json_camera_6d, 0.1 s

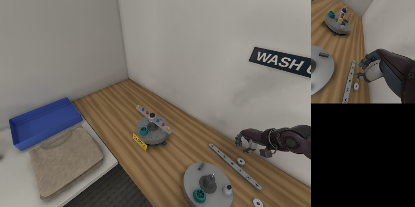R 340 173 547, 0 78 63, -27 -61 75, 17, tips 13 25 105, 20 54 105, 6 54 106, -8 34 55, -18 33 50. Base. Camera 695, 0 -78 -63
{"arm": {"position": [0.340, 0.173, 0.547], "rotation": [-0.962, 0.172, -0.212, -0.273, -0.608, 0.746], "gripper": 0.017, "thumb": [0.013, 0.025, 0.105], "index": [0.020, 0.054, 0.105], "middle": [0.006, 0.054, 0.106], "ring": [-0.008, 0.034, 0.055], "little": [-0.018, 0.033, 0.050]}, "base": [0.000, 0.000, 0.000]}

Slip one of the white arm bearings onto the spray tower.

{"arm": {"position": [0.340, 0.173, 0.548], "rotation": [-0.962, 0.174, -0.211, -0.273, -0.608, 0.745], "gripper": 0.017, "thumb": [0.013, 0.025, 0.105], "index": [0.021, 0.053, 0.105], "middle": [0.006, 0.054, 0.106], "ring": [-0.008, 0.034, 0.055], "little": [-0.017, 0.033, 0.050]}, "base": [0.000, 0.000, 0.000]}
